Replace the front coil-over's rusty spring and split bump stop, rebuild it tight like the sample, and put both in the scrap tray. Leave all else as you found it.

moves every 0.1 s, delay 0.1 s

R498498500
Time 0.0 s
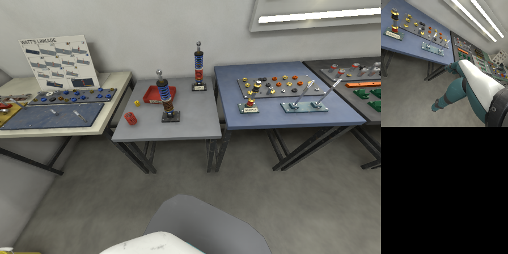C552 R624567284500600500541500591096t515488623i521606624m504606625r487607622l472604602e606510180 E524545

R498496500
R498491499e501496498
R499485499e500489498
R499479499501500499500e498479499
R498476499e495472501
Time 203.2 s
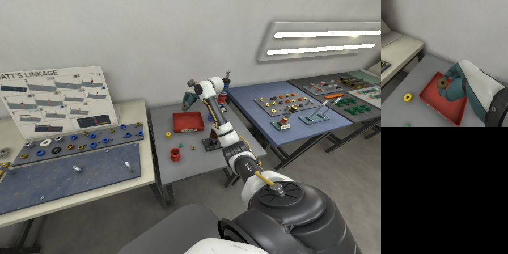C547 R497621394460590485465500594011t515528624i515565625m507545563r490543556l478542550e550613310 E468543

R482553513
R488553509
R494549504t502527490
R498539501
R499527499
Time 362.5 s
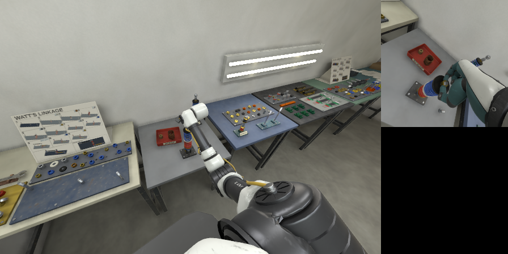C543 R496643392500600500461500592006t517530608i518558609m507545563r490543556l478542551e532626301 E468543

R498499497500518500500
R498499497500518499500
R498499497500517499500
R498499496500517500500
R498500496500518500500
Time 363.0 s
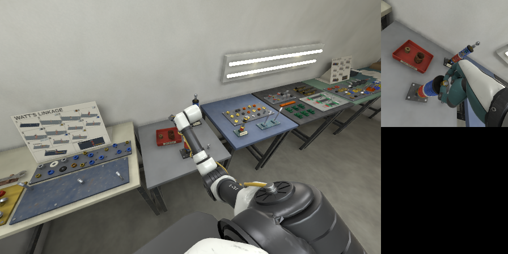C543 R496643391500600500487500599006t517531608i518558609m507545563r490543556l478542551e526627299 E468543

R498500496500518500500
R498500496499520500500
R498500496499531500500
R498500495499544500500
R498500495500551500500t499504496m500500499
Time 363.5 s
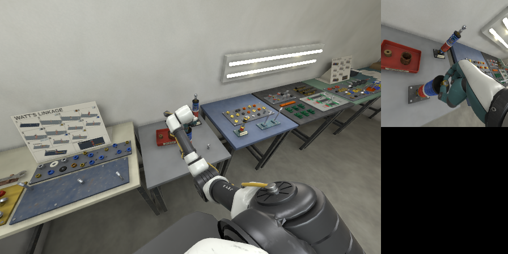C543 R497643391500600500537500593006t518531607i518559609m507545563r490543556l478542551e514625298 E468543

R497500495500553500500
R497500495499553500500
R497500495499549499500
R497499496499532499500
R497499496500514500500
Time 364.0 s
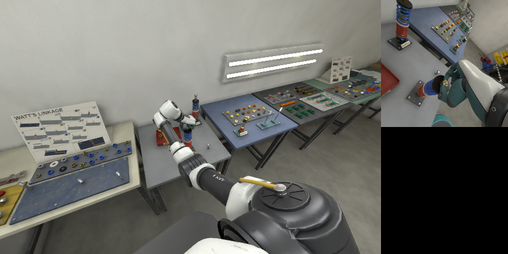C543 R497643390501600500593500538006t518531607i518559609m507545562r490543556l478542551e503612307 E468543

R497499496500503500500
hold
hold
R499498498500500500500
hold
hold
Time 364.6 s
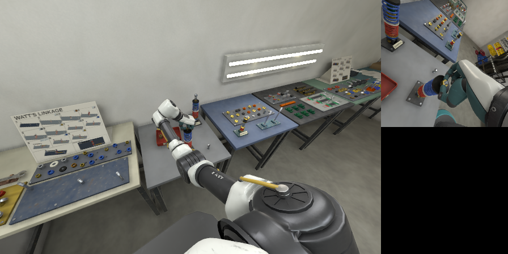C543 R497643390501600500594499535006t518531607i518559609m507545562r490543556l478542551e502611308 E468543

R499498498
R500498499
hold
hold
Rt497504497
R499498498t498503499i502489494
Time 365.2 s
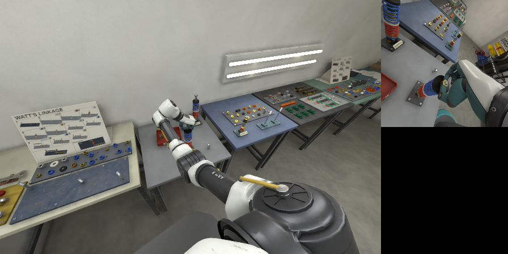C543 R497643391501600500594499535006t518531607i518558609m507545562r490543556l478542551e503611308 E468543

R498499497500498500500t500501499i501497498
R497499496500497500500t501499500i500501500
R497499496499496501500t501496501i500503500
R498499497499492500500t500494501i499506499m500500501
R499500498500474500500t499493500i499510498m500499505r500499502l500500503
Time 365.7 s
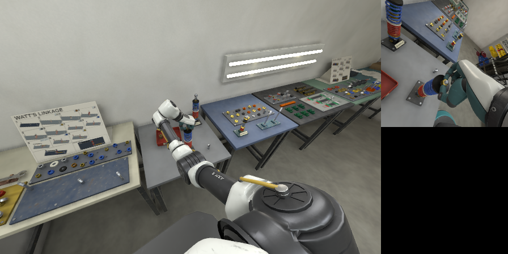C543 R497643390500600500592500539009t518529608i518562609m507545562r490543556l478542551e503612307 E468543

R500500499500456500500t499498498i499509498m500499506r500498506l501498505
R502499499500446500500i499505499m500500506r500498504l500498503
R502497499501445500500i500499500m499500506r500498507l501498505
R501498500501444500500m499500505
R500498500500445500500m500499504r500499505l501499504
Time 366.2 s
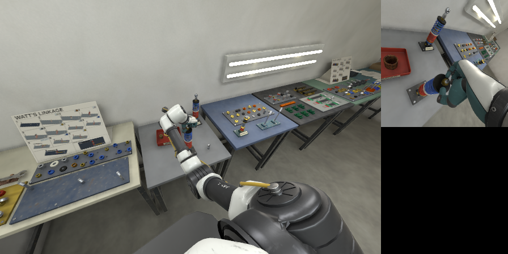C543 R497644390500600500538500593016t517526606i517569607m506544571r490540562l478539556e517626298 E468543

R499498500500444500500
R499498500500444501500m500500502
R499498499500444501500m500500501
R500498499500445501500
R499498499500444500500
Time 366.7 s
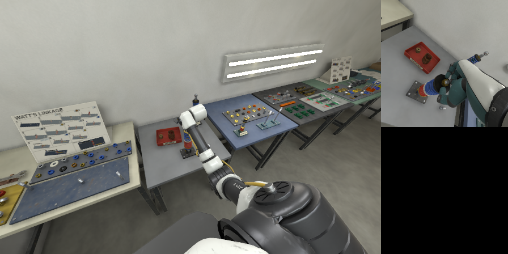C543 R496644391501600500445500584015t517526606i517568607m506544574r490540566l479539559e538625304 E468543

R499498500499445500500
R499498500499444501500
R499498500499446501500
R499497499499450501500
R499497499500455500500
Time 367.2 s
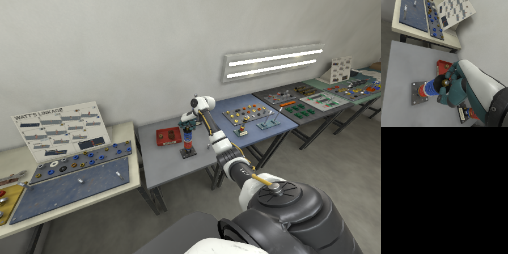C543 R496644391500600500400500505015t517526606i517568607m506543574r490540566l479539559e537609319 E468543

R499497498500465500500
R499497497500480500500
R500497497
hold
hold
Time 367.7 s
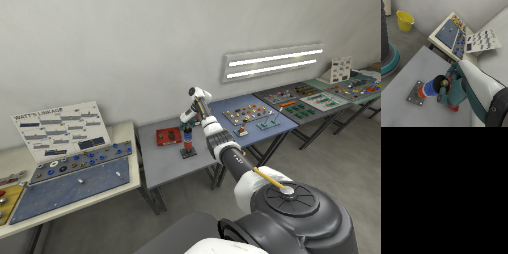C543 R496644391500600500406500465015t517526606i517568607m506543574r490540566l479539559e530600325 E468543

R500498499500502500500t501504500i501496500
R499498499500503500500
R500498498500504500500t500504500i500495500
R500499498500504500500t500503500i500495500
R500498498500504500500
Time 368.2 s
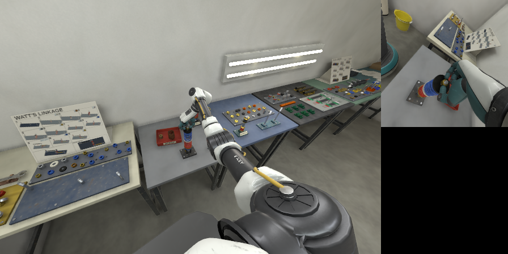C543 R496644391500600500405500469009t518530606i518564607m506543574r490540566l479539559e531602324 E468543

R500498498501507500500t500502500i500495500
R500498498501520500500t500497500i501495500
R501499498500535500500t500498500i500499500
R502499498500546500500t501503498i501497498m500500499r500500499l500500499
R502499498500551500500t501509497i501493496m500500497r500500497l500500498
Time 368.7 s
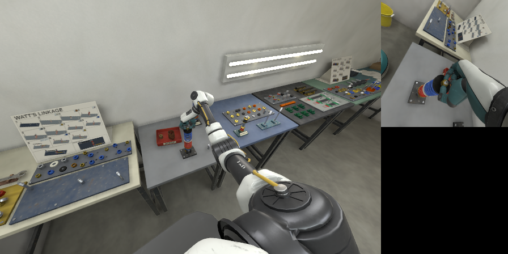C543 R496644391500600500400500503008t517529606i518560608m506543574r490540566l479539559e540613316 E468543

R501499498500554500500t501511495i502490494l501500497
R501499498500555500500t501509496m500500497r500500497
R500499498501556500500t501509496i503488494m500500497r500500497l501501497
R500498498501556499500i502488494m500500497
R500498497500557499500m500500497r500500497l500500498
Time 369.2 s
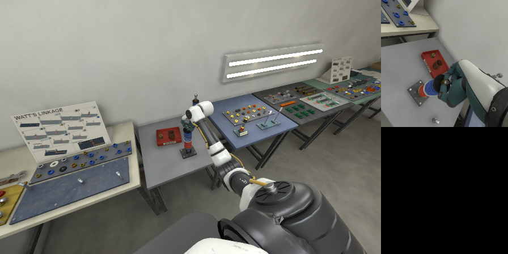C543 R497644391500600500443500582004t518532606i520560608m506544570r490540561l479539555e536626302 E468543

R500499497500556499500t500509496m500500497r500501497l500500498
R500499497500556499500
R500499497500555499500m500500497r500501498l500501498
R500499497499555499500
R499499497499556499500m500500497r500501498
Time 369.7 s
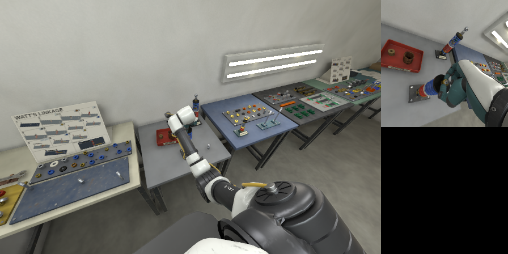C543 R497644391499600500535500594004t519533606i518561608m506544565r490541558l479540553e514624298 E468543

R499499497499556499500
R498499497500555499500t499509496m500501498l500501499
R499498497500542499500r499501499
R499498497500521499500
hold
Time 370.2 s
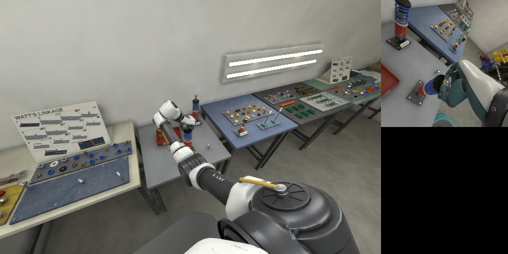C543 R497644390500600500593500537005t519533606i518560608m506544563r490542556l478541551e503611307 E468543

hold
R500498498500500500500
hold
hold
hold
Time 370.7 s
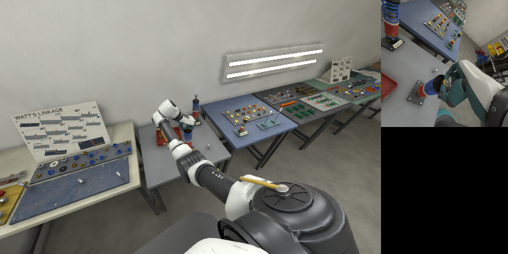C543 R497644390501600500594499534005t518533606i518560608m506545562r490542556l478541551e503611308 E468543

hold
R499498497500498500500t499505498i501493496
R499498497500496500500t500501500i500499500
R499498497500495501500t500498500i500502500
R499498497500492501500t500496500i500504500
R499499498500476500500t499492500i499508499m500499502r500499502l500500502
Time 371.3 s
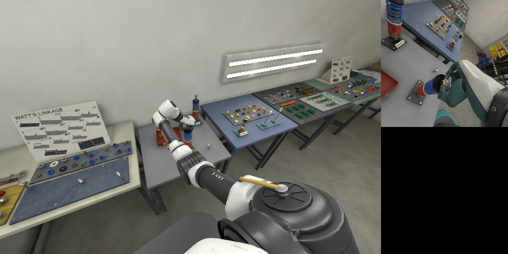C543 R497644390500600500592500540008t519531606i518563608m506545562r490542556l478541551e503613307 E468543

R500499500500458500500t499494500i499507499m500499506r500499504
R501499500500447500500t499497500i499504499m500499509l501498505
R502497500500445500500m500500508r500499507l500499503
R501498500501444500500i500499500m500500506r500499505l501498505
R500498500501444500500r500499504l501499504
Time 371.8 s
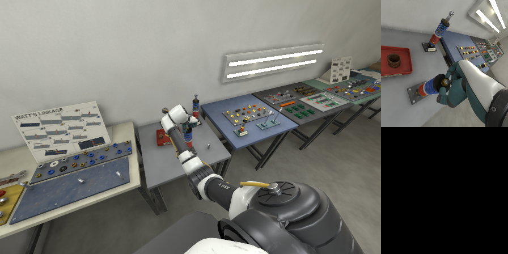C543 R497644391500600499530501595015t518526606i517569607m506543572r490540563l478540556e517625298 E468543

R499498499500444500500r500500502l501499503
R499498499500444500500r500500502
R499498500500445501500
R499498500500445501500
R499498500500444501500
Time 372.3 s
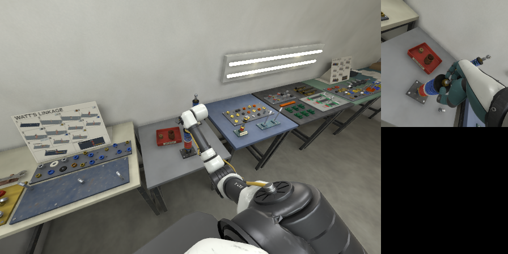C543 R496644391501600500440500580015t518526606i517568608m506543574r490540566l479539559e538625303 E468543

R499498499499444501500
R499497499499444501500
R499497499499445501500
R499497499500450501500
R499497499500455500500
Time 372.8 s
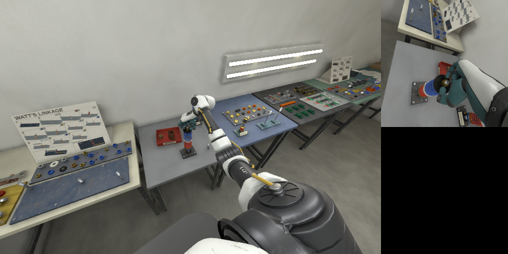C543 R496644391500600500400500498015t518526606i517568608m506543574r490540566l479539559e537610319 E468543

R499498498500464500500
R499497498500479500500
R500498498500492500500
hold
hold
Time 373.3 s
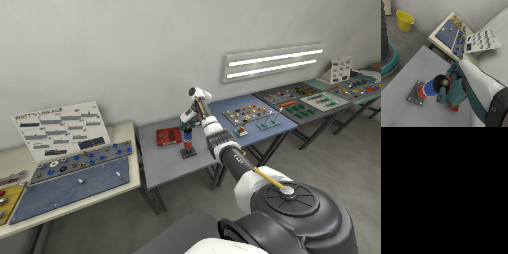C543 R496644391500600500406500465015t518526606i517568608m506543574r490540566l479539559e530600325 E468543

R500497498500502500500t500503500i501497500
R500498498500504500500t500505500i501495500
R500498498500504500500
R500498498500504500500i500495500
R500497498500504500500i500495500
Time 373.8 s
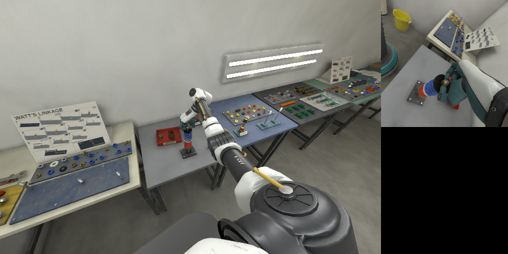C543 R496644391500600500405500469008t518530606i518563608m506543574r490540566l479539559e531602324 E468543

R500498498500507500500t500501500i500495500
R500499499501520499500t500502500i501495500
R501499499501535499500t500501499i500498499
R502499498500546500500t500505497i501495497m500500498r500501498l500501498
R502499498500552500500t501509495i502491494m500500497r500500497l501500497
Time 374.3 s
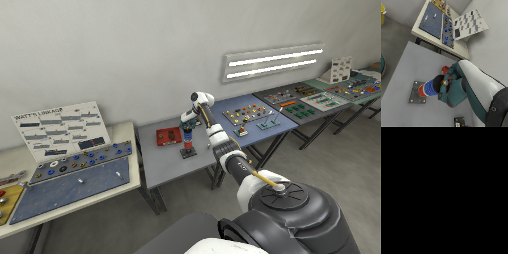C543 R496644391501600500401501512006t517531606i518560608m507543573r490540566l479539559e540613316 E468543

R501499498500554500500t501509496i502490494m500500497
R500499497501556500500t501510496i502488494m500500497r500500497l501501497
R500499497501556500500m500500497r500500497l501501497
R500499497500556500500m500500497
R500499497500556500500m500500497r500500497l500500498
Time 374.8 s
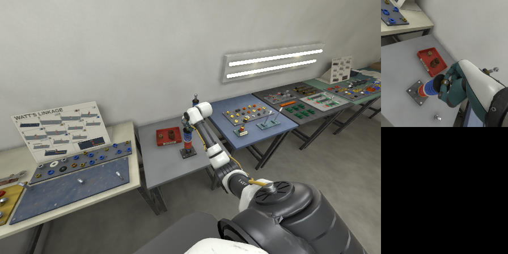C543 R497644391500600500451500587004t518533606i518561608m507543568r490540561l479540554e536626302 E468543

R500499497500556499500m500500497l500500498
R499499497500556499500
R499499497500556499500t500509496m500500497r500501498l500501498
R499499497500556499500
R498499497499556499500
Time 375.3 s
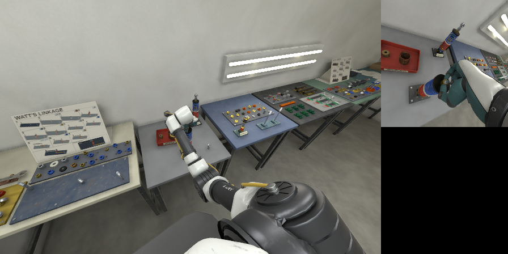C543 R497644391499600500543500590004t518533606i518560608m507543564r490541558l479541552e514625298 E468543

R498499497499556499500m500501499r500501499l500501499
R498499497500556499500
R498498497500543499500
R498498497500522499500m500501499r499501499
hold
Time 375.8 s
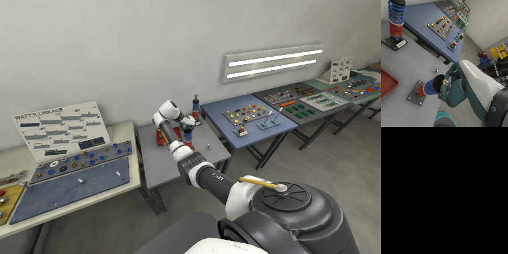C543 R497644390500600500594500535005t518533606i518560608m507545563r490542557l478542551e503611307 E468543

hold
Rr500501499
R499498498499498500500t500504498i501494497
R499498498499497500500t500499500i500501500r500499500
R499498498500496500500t500497501i500502500r500499500
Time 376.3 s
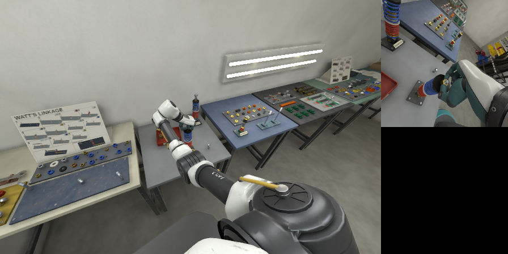C543 R497644390500600500593500536005t518533606i518561608m507545562r490543556l478542551e503611307 E468543

R499498498500493500500t499495500i499504500
R499499499500476501500t499493500i499508499m500499504r500499502l500499502
R500499500500458501500t499496500m500498507r500499506l500499503
R502499499500447500500m500499508r500499506l501498506
R502497499501444500500i500501500m500499507r500499503l500500504
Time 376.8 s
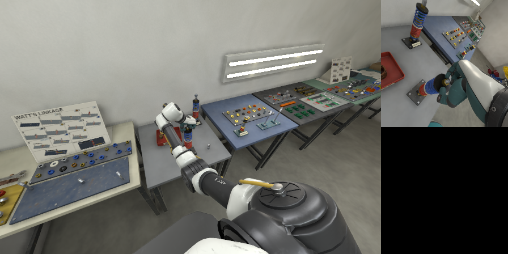C543 R497644390500600499565501576016t517526606i517569608m507543569r490541561l478540554e510621300 E468543

R501498499501444500500i500499500m500500505r500500502l500500502
R500498500500444500500r500500502l500500502
R499498500500444500500r500500502
R499498500500444500500m500500501r500500502
R499499499500444500500r500500502l500500502
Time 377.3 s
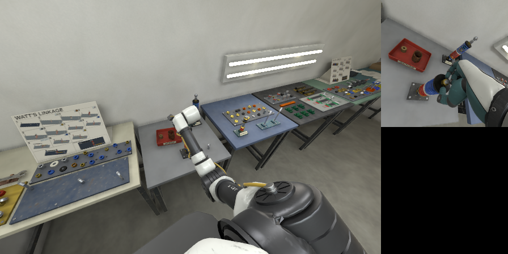C543 R497644391501600500474501597015t517526607i517568608m507543574r490540564l478540558e530627299 E468543

R499498499500444501500r500500502
R499498500500444501500
R499498500499444501500l501499501
R499498499499445501500
R499497499499445501500
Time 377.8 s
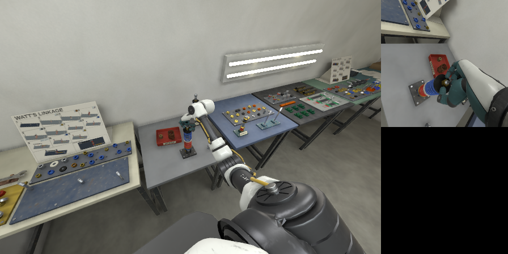C543 R496644391501600500406501533015t517526607i517568608m507543574r490540566l479539560e541617312 E468543

R499497499500450501500
R499497499500454500500
R499498498500463500500
R499497498500479500500
hold
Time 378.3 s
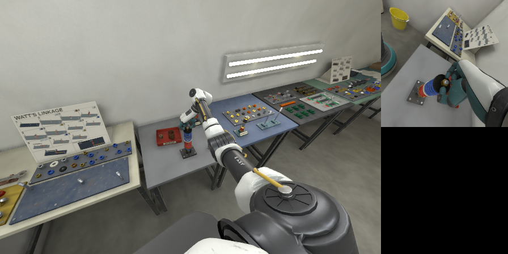C543 R496644391500600500406500466015t517526607i517568608m507543574r490540566l479539560e530601325 E468543

hold
hold
R500498498500502500500t500503500i500497500
R500498498500503500500t500505500i500495500
R500499498500504500500
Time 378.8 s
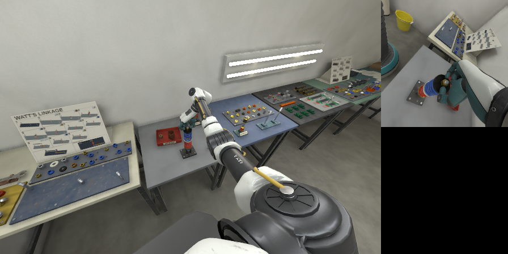C543 R496644391500600500406500467011t517528607i517566608m507543574r490540566l479539560e530601324 E468543

R500498498500504500500i500495500
R500498498500503500500i500495500
R500498498500506500500t500501500i500495500
R500499499501520500500t501502500i501495500
R501499499501536500500t500500499i500498499
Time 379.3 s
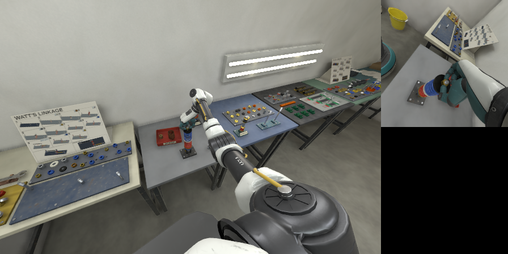C543 R496644391500600500402500481006t517531607i518560608m507543574r490540566l479539560e534605322 E468543

R502499498500546500500t501505497i501495497m500500498r500500498l500500498
R501499498500551500500t501509495i502491494m500500497r500500497
R501499498500554500500t501510495i502490494m500500497l501500497
R501498497500556500500t501510496i502488494m500500497r500500497l501501497
R500498497500556500500m500500497r500500497
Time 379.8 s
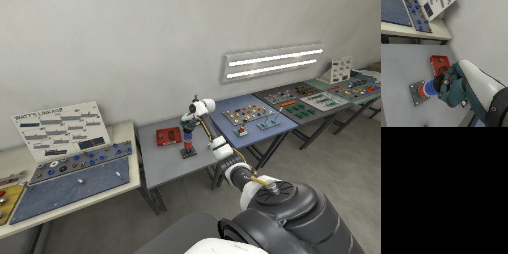C543 R497644391500600500422500563004t518533606i518561608m507543571r490540563l479539557e542622307 E468543

R500498497500556499500m500500497l500500498
R500498497500556499500m500500497r500500497l500500498
R500499497500557499500
R500499497500556499500m500500497r500501497l500501498
R499499497500555499500
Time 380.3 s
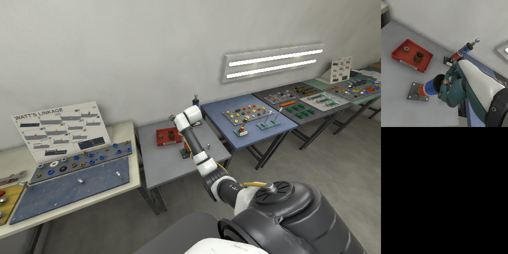C543 R497644391499600499506501600004t518533606i518560608m507543567r490540559l479540554e523627298 E468543

R499499497500556499500t500509495m500500497r500501498l500501498
R499499497500556499500
R498499497500556499500
R498498497499556499500m500501499r499501499l500501499
R498498497499543499500
